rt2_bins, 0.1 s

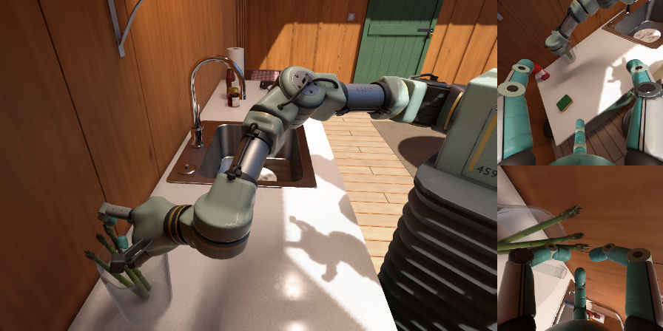R 725 -434 178, 40 -83 -39, -37 -54 76, 31, tips 0 -24 133, 20 11 132, -20 11 133. L 404 34 363, 36 -80 -47, -88 -46 11, 142, tips 0 82 147, 71 -41 147, -71 -41 147. Camera 790 3 540, -55 -65 -52, -76 65 0

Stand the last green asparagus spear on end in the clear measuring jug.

0 123 137 141 128 128 128 194 128 128 128 128 128 128 128 128 128 128 128 128 128 128 128 0 128 128 128 128 128 128 128 128 128
